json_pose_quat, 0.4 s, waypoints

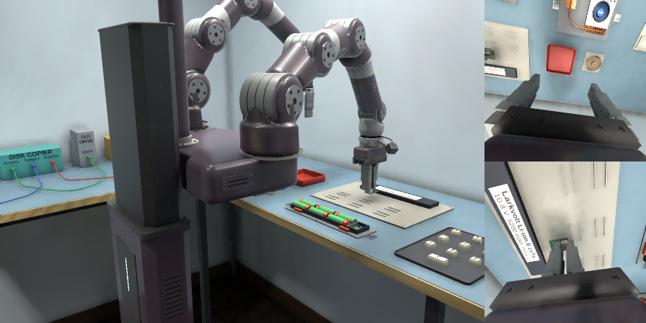R 525 -60 41, 1 0 -100, -100 -1 -1, 11. L 503 235 236, 0 0 -100, 0 100 0, 94. Base. Camera -461 -868 431, 54 81 -24, 83 -56 -3
{"right": {"position": [0.525, -0.060, 0.041], "rotation": [0.002, -0.712, 0.702, -0.003], "gripper": 0.011}, "left": {"position": [0.503, 0.235, 0.236], "rotation": [0.001, 0.000, -1.000, 0.001], "gripper": 0.094}, "base": [0.000, 0.000, 0.000]}

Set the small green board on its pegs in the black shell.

{"right": {"position": [0.394, -0.145, 0.054], "gripper": 0.008}, "left": {"rotation": [0.001, 0.000, -1.000, 0.000]}}
